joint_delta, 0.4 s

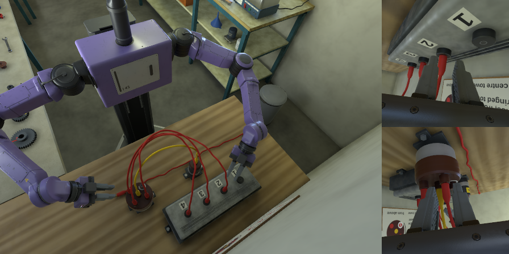R joints 65 88 104 111 110 65 95, 463 -290 160, 21 69 -70, -96 28 -1, 24. L joints 75 49 97 81 95 53 125, 645 162 133, 35 -62 -70, 87 49 0, 24. Torso joints 758. Base. Camera 775 -194 988, -42 33 -85, 53 85 7

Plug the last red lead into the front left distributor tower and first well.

R519583515570402580458500 L580592463528457649408500 B500500500
